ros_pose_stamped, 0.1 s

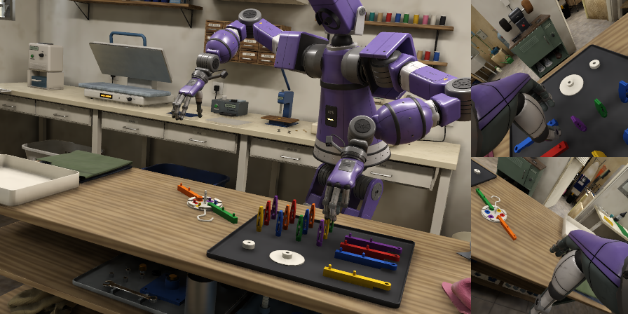R 371 -389 221, 0 0 -100, 95 30 0, 96, tips 15 -12 123, 21 106 124, 4 106 125, -13 107 122. L 448 379 105, 1 1 -100, -92 -39 -1, 38, tips 15 -21 124, 23 -73 125, 6 -73 125, -10 -40 66. Base. Camera 1414 1124 489, -63 -75 -22, -77 63 9
right_pose: {position: {x: 0.3706, y: -0.3890, z: 0.2214}, orientation: {x: 0.593, y: 0.805, z: -0.001, w: 0.001}}
right_gripper: {position: 0.0960}
right_thumb: {thumb_x: 0.0150, thumb_y: -0.0120, thumb_z: 0.1231}
right_index: {index_x: 0.0211, index_y: 0.1056, index_z: 0.1242}
right_middle: {middle_x: 0.0040, middle_y: 0.1063, middle_z: 0.1253}
right_ring: {ring_x: -0.0125, ring_y: 0.1067, ring_z: 0.1216}
left_pose: {position: {x: 0.4476, y: 0.3794, z: 0.1055}, orientation: {x: -0.833, y: 0.553, z: -0.001, w: 0.004}}
left_gripper: {position: 0.0375}
left_thumb: {thumb_x: 0.0149, thumb_y: -0.0205, thumb_z: 0.1242}
left_index: {index_x: 0.0234, index_y: -0.0726, index_z: 0.1255}
left_middle: {middle_x: 0.0060, middle_y: -0.0734, middle_z: 0.1253}
left_ring: {ring_x: -0.0101, ring_y: -0.0401, ring_z: 0.0658}
base: {forward: 0.0000, left: 0.0000, turn_left: 0.000}

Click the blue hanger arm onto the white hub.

right_pose: {position: {x: 0.3704, y: -0.3889, z: 0.2217}, orientation: {x: 0.593, y: 0.805, z: -0.002, w: 0.001}}
left_pose: {position: {x: 0.4389, y: 0.4410, z: 0.1012}, orientation: {x: -0.845, y: 0.535, z: 0.000, w: 0.004}}
left_gripper: {position: 0.0377}
left_thumb: {thumb_x: 0.0150, thumb_y: -0.0206, thumb_z: 0.1242}
left_middle: {middle_x: 0.0059, middle_y: -0.0735, middle_z: 0.1253}
left_ring: {ring_x: -0.0101, ring_y: -0.0397, ring_z: 0.0653}
